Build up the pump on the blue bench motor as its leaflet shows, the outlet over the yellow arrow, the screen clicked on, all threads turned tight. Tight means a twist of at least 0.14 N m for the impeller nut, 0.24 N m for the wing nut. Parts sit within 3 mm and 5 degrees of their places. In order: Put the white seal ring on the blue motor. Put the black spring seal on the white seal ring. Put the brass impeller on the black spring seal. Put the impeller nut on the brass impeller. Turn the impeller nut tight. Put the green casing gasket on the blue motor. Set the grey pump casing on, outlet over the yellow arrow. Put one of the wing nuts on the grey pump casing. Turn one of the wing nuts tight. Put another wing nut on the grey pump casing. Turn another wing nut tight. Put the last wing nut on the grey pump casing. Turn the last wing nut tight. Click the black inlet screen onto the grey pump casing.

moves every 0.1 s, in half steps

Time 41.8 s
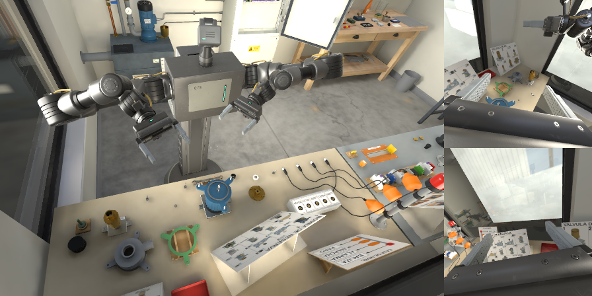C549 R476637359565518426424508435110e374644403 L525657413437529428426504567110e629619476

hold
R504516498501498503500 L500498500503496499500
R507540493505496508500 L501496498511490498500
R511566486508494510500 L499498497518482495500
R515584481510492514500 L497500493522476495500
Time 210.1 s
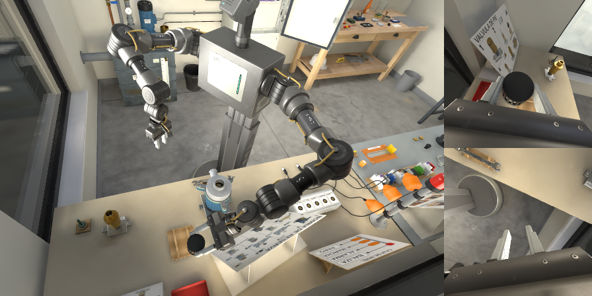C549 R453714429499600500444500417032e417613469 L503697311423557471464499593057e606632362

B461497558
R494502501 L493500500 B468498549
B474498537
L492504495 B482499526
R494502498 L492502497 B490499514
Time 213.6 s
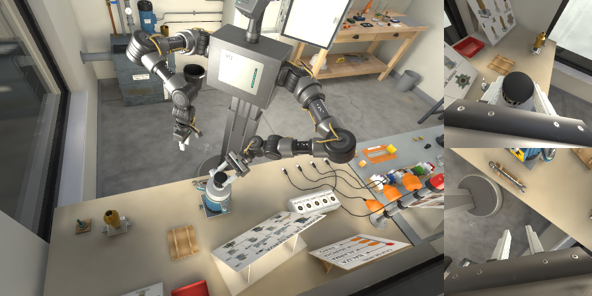C549 R477714429499600500459499409032e435613462 L518712384432559457446499584057e618642382

L493516493510498480500
L498512496
L502508501
L506504502
L506504502
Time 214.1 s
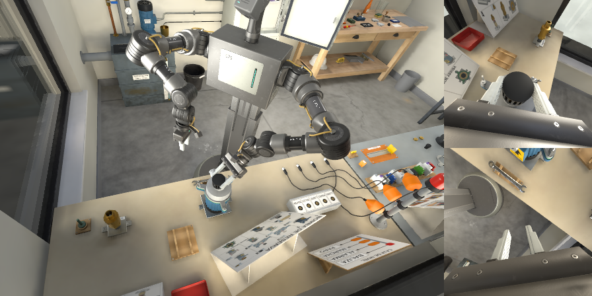C549 R477714429500600500459500409032e435613462 L517715383438567459445500583057e611636381

L505502503
L502500504
L502500504
L503502507497502505500
L504502505493502512500
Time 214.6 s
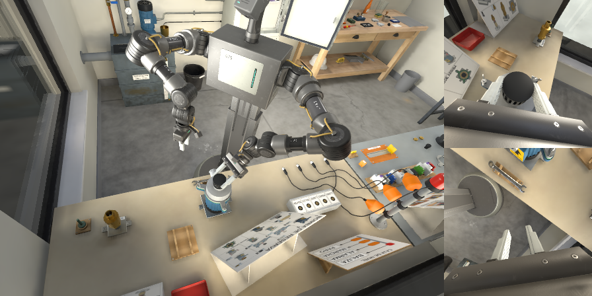C549 R476714429500600500459500409032e435613462 L517715383437565458445500584057e613638381

L504502505494500513500
L503502502495500511500
L500504500496500507500
L500506500497500505500
L498504499
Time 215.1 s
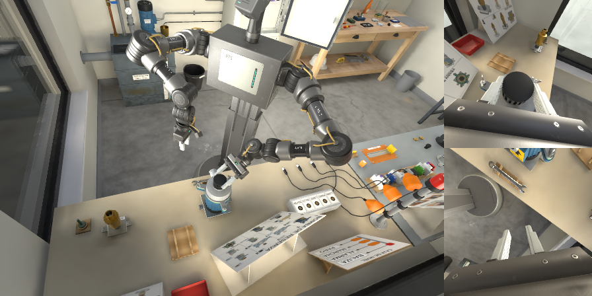C549 R477714429500600500459500409032e435613462 L518716384432558455445500584057e620648383

hold
L500500500
hold
L499502502
L499508502
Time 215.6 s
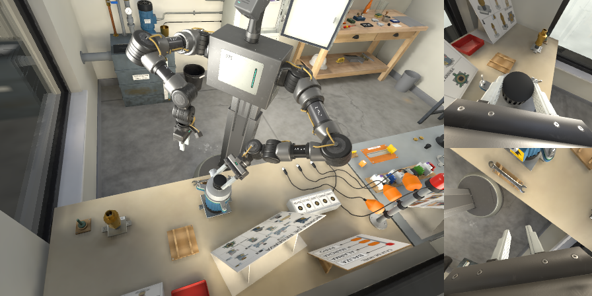C549 R477714429500600500459500409032e435613462 L518717384431557455445500584057e620650383

L500516500e496512502
L500518500e496514502
L500518500e501516503
L500518500e501518503
L500524500e496516502
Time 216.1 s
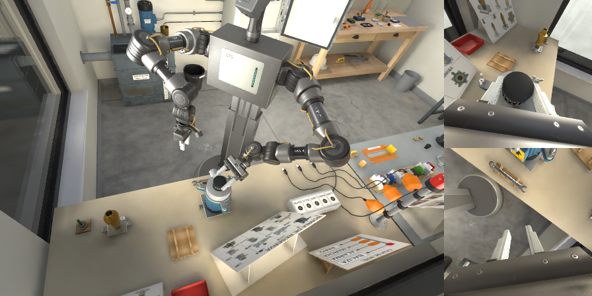C549 R477714429499600499460499409032e435613462 L518719384431556455445500583057e620653384

L500526500
L500522500
L500514500
L500506500
L499500502
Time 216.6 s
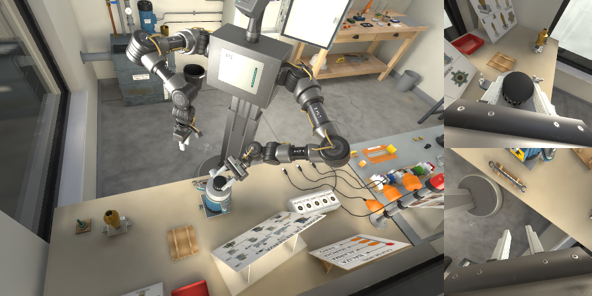C549 R477714429500600500459500409032e435613462 L518719383431556455445499583057e621653384

L497496501
hold
hold
L497498501500500500513
L499496502
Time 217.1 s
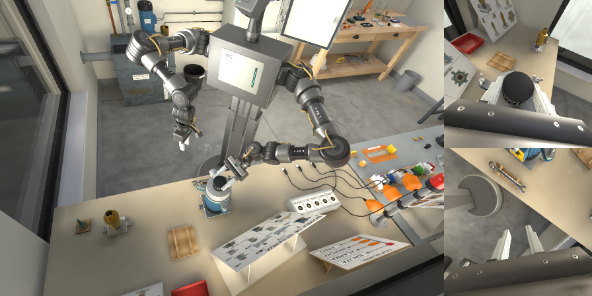C549 R477714429499600500459499409032e435613462 L518719383431557455445499583060e620652384

L507482504
L517464506
L525448494
L526436478e529426499
L525430468
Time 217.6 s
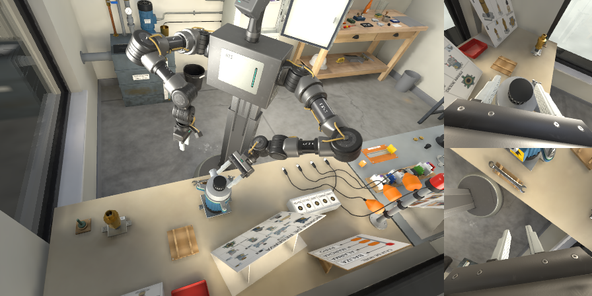C549 R477714429500600500459500409032e435613462 L523707381431557455445499584070e625642384

L525426464
L526426462
L525428464
L517454477
hold
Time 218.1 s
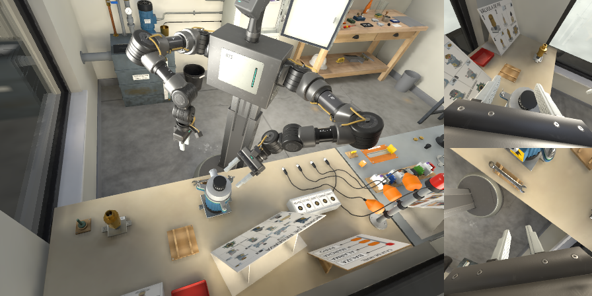C549 R477714429499600500459499409032e435613462 L529692374431557455445499584070e634627388

hold
hold
hold
hold
hold
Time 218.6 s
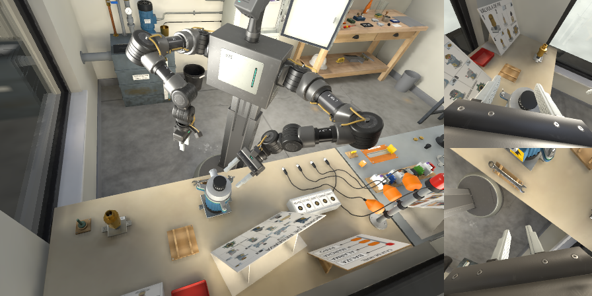C549 R477714429500600500459500409032e435613462 L528692373431557455445499584070e634626388

hold
hold
hold
hold
hold
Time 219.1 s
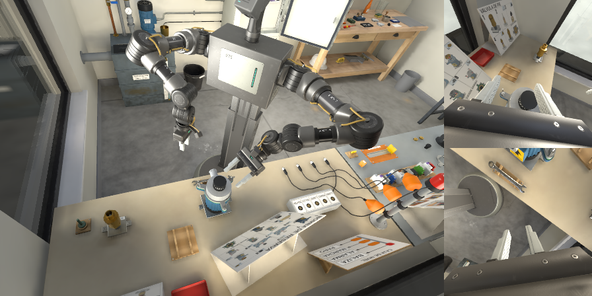C549 R477714429500600500459500409032e435613462 L528692373431557455445499584070e634626388

hold
hold
hold
hold
hold
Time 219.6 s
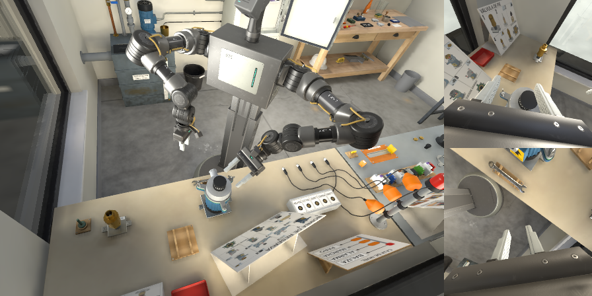C549 R477714429500600500459500409032e435613462 L528692373431557455445499584070e634626388

done
